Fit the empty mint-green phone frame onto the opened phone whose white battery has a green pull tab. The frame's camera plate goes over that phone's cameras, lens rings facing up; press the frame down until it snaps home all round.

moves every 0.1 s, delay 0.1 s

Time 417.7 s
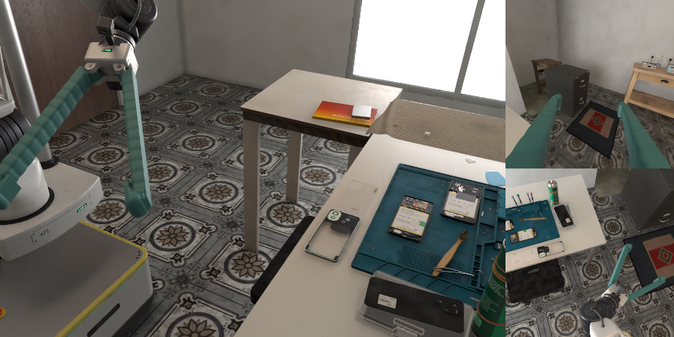C533 R434598380493545411400500508190e350467508

hold
R504502502500499500500
R511504506501497500500
R520507511501494501500
R528509515501491501500
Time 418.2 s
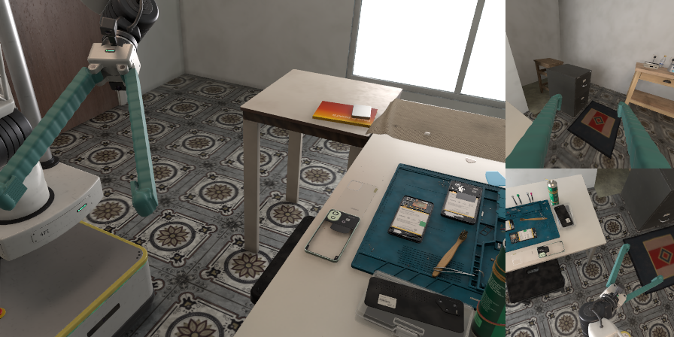C533 R437599382495545411400500505190e351467508

R536511519502489501500
R542513523503487501500
R546514525503486500500
R548515525503485500500
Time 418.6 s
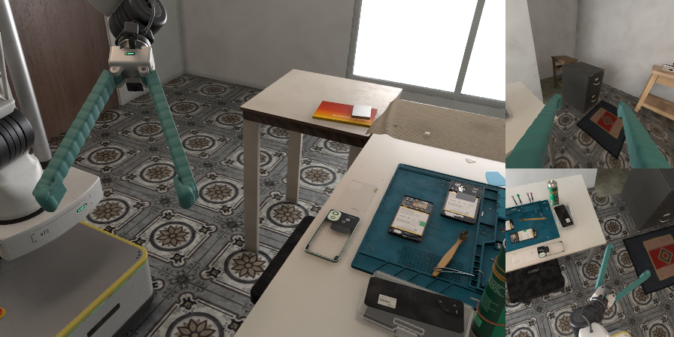C533 R453604391508547412401497489190e353467509

R548515526503484500500
R548516526504484501500
R548515526504484501500
R549515526504484500500
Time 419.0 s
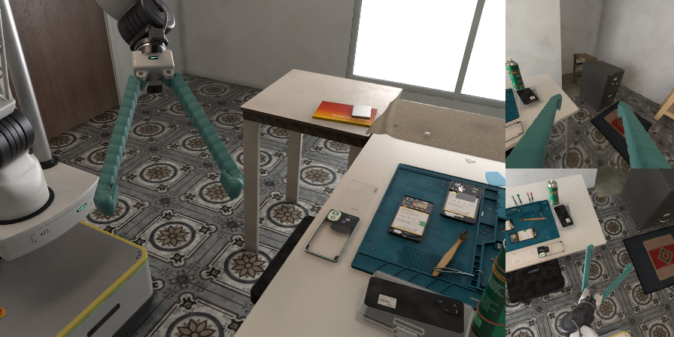C533 R473611402525550417405496469190e357468510

R549515526504484500500
R548515526504484500500
R548515526504484500500
R548515526504484500500
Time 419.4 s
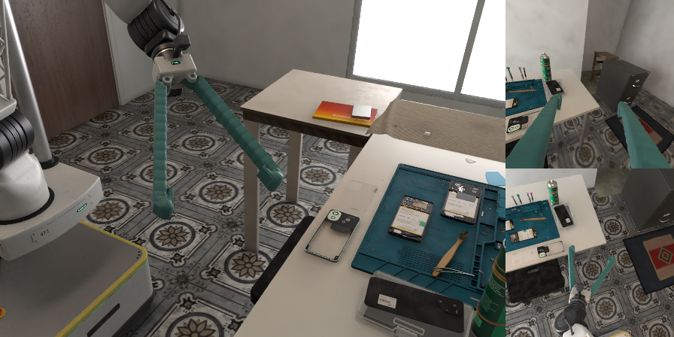C533 R491617411538553425412496453190e363469509

R549515526503484500500
R548515526503483500500
R548515526504483500500
R548514526504484500500
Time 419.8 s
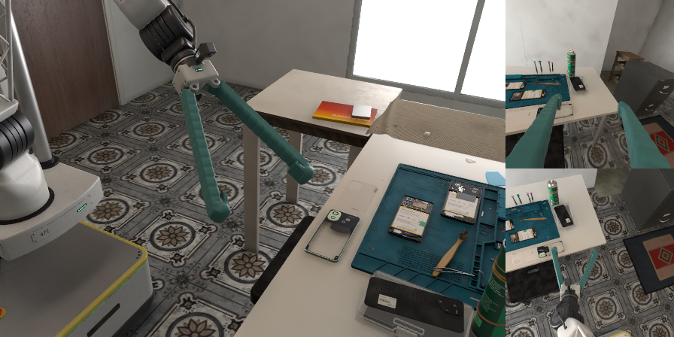C533 R512624423552557436424496435190e370471508

R549514527503484500500
R549515526503484500500
R546516523503485500500
R542522518503487500500
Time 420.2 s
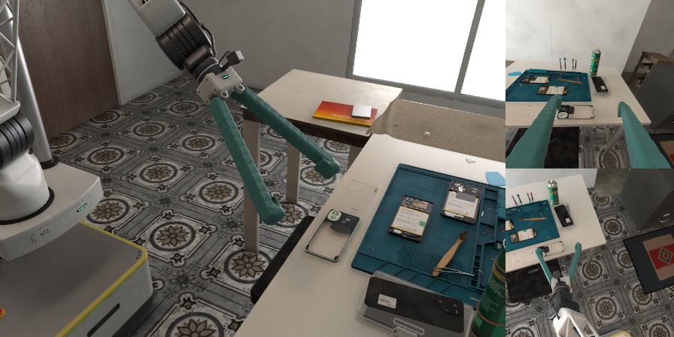C533 R532630434563560450439497421190e380474505

R533524512503490500500
R523525504502494499500
R514520499
R508515498500498499500
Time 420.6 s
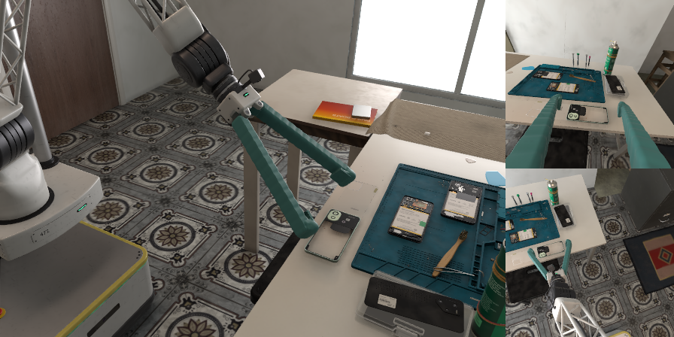C533 R546640439568562460450499413190e392479501

R503507498
R501503499
hold
hold
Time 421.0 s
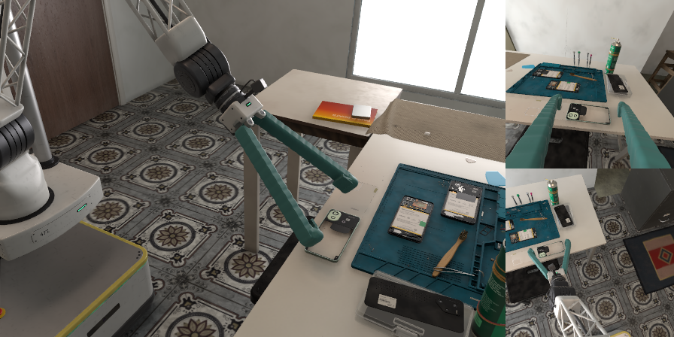C533 R548645439569562462451500413190e397481499

R500500499
hold
R500500500
hold
R500500500500500500483
R502504499
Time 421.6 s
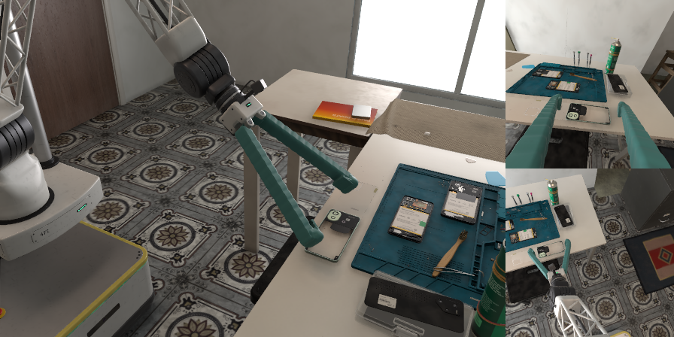C533 R548645439569561462452500413190e397481499

R505512496
R507518495
R507519495
R505516497
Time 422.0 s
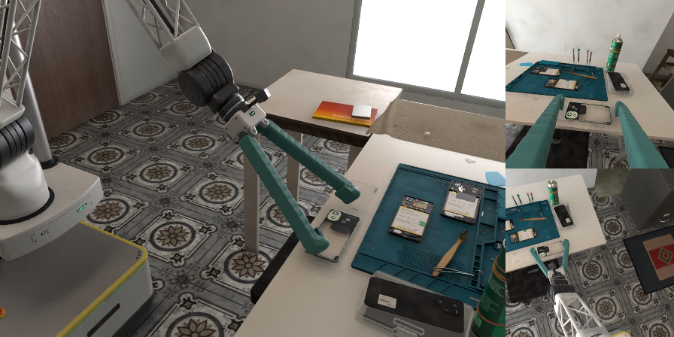C533 R550650437569562462452500413173e401483498

R502515499
R500509500
R500504500
hold
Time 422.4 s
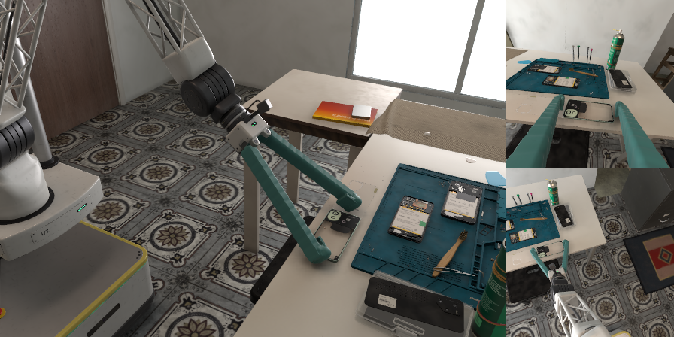C533 R551655437569561462451500413173e407486496

hold
R500500500
R500498500
hold
R499499499
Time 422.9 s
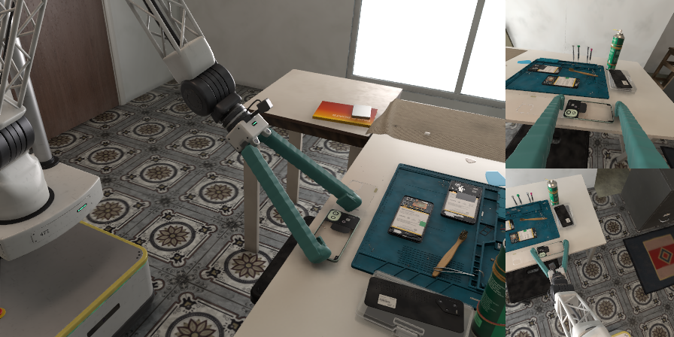C533 R551655437569562462452500413173e406486496

R498500497
R497499495
R496499492
R495500490
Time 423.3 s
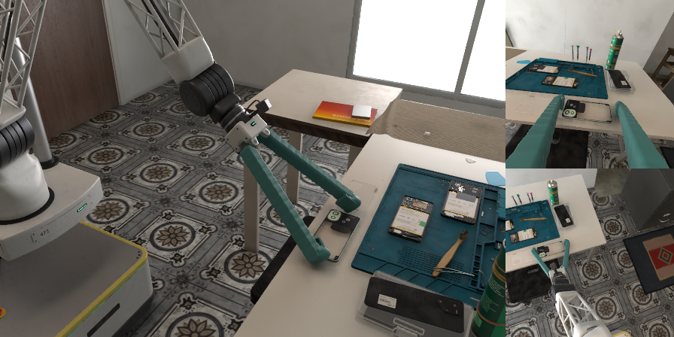C533 R551655435569561462452500413173e406485496

R494501489
R494500490
R496500492
R497500494500500500500
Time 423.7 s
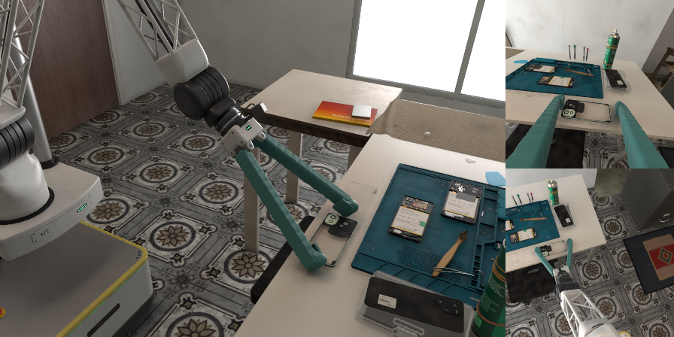C533 R548655431569561462452500412173e405485493

R498500496
hold
hold
R500500500500500500483
hold
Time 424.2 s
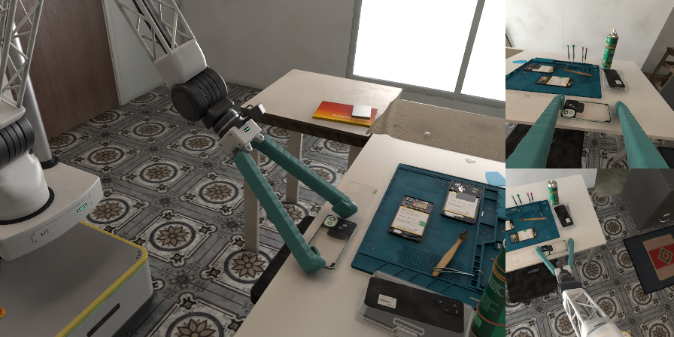C533 R548655430569562462452500412173e404485492

hold
hold
hold
hold
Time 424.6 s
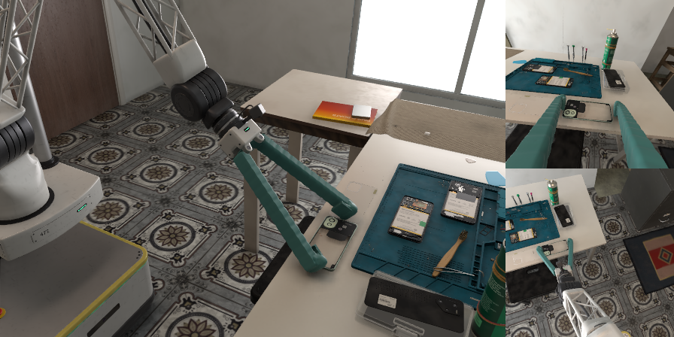C533 R548655430569561462452500412160e404485492

hold
hold
R496501503
R491501505500500501500
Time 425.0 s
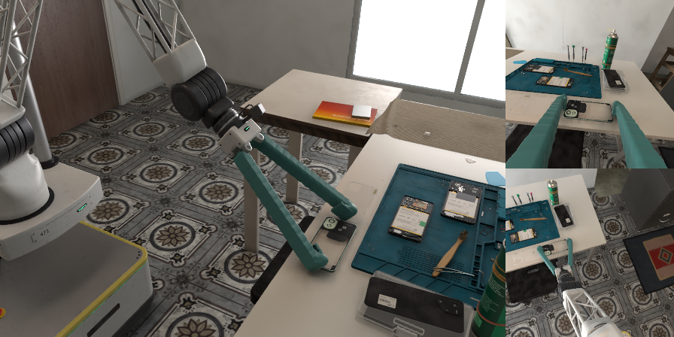C533 R548654430569561462452500412157e404485492

R486502508500501502500
R483502509
R482502510501501502500
R482502509
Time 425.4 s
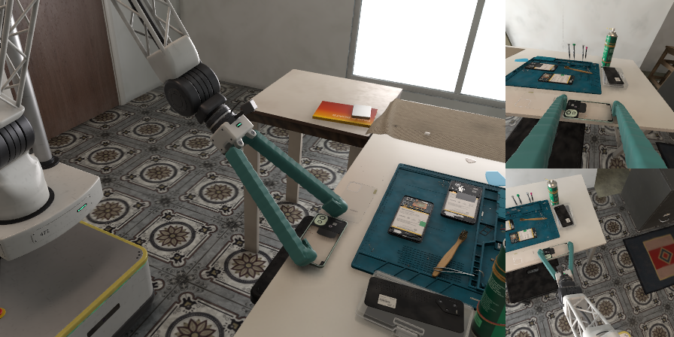C533 R542654433568562462451500413157e401483494

R485502508
R489502506500500501516
R494502503
hold
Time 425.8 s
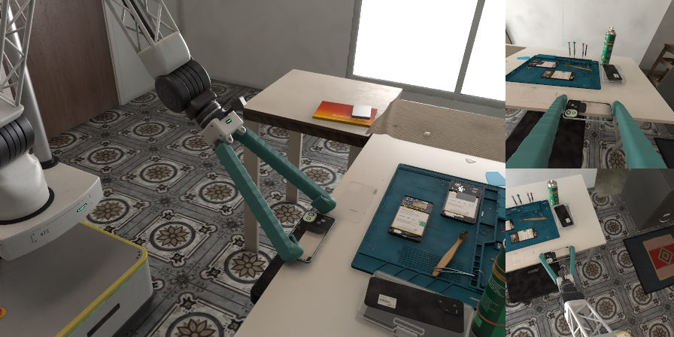C533 R536654436567563462451500413157e397481496

R500501500500500501500
hold
hold
hold
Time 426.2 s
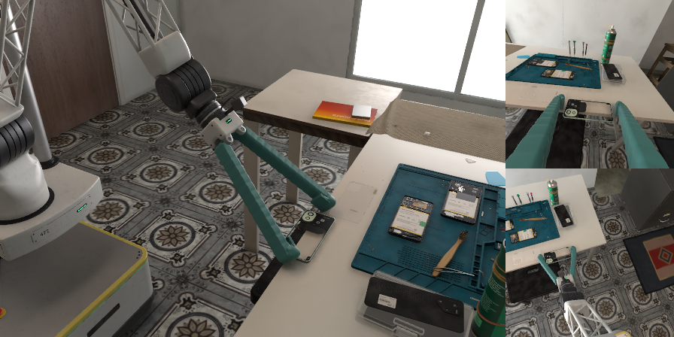C533 R536655436567564462451500413173e397481496

hold
R496500503
R492500505500499500500
R490500506
R491502505500499500500
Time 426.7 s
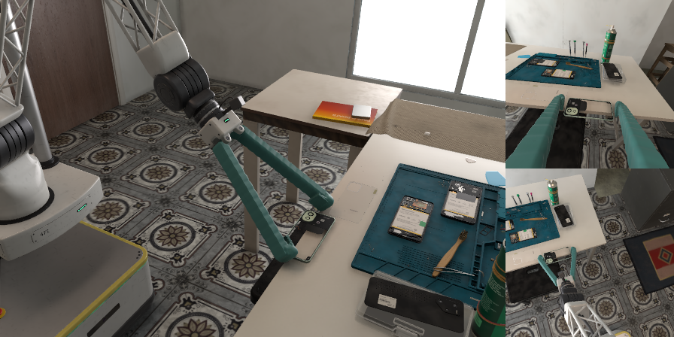C533 R535655437567564462451500413173e395480497

R494503504
R498504502
hold
R500501500
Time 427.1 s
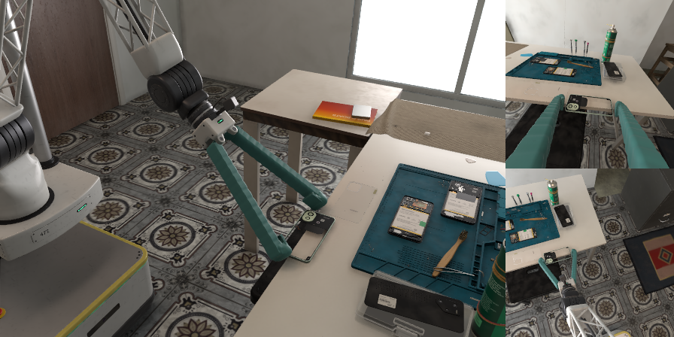C533 R532656439567564463452500412173e395480497

hold
hold
R500500500500500500482
hold
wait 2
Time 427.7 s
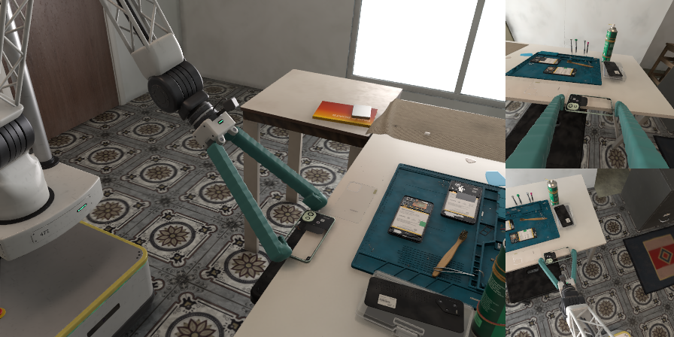C533 R532656439567564463452500412173e395480497

hold
hold
hold
hold
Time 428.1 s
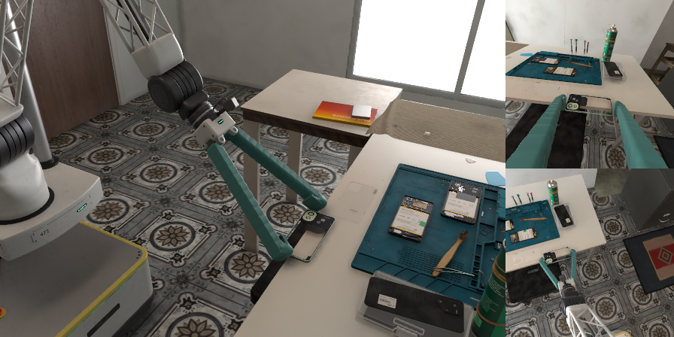C533 R532656439567564463452500412163e395480497

R500499500
R500493500
R501486500
R506481501
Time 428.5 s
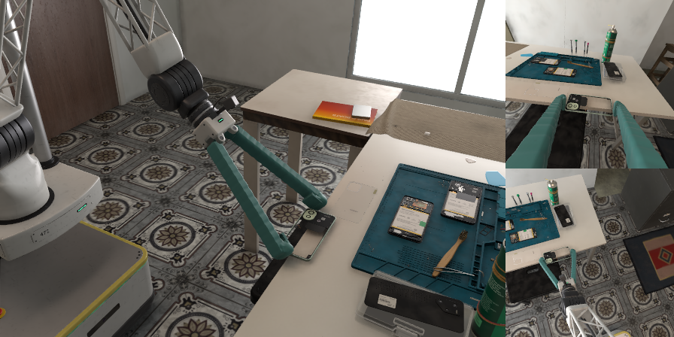C533 R532654439567564463452500412163e394480497

R513482503
R524489506
R534495508
R543500509
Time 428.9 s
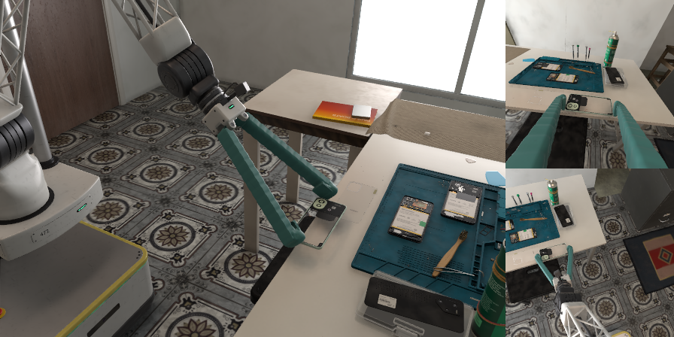C533 R539649441567565463451500413163e392479500

R548499511
R551499512
R552498512
R552499511
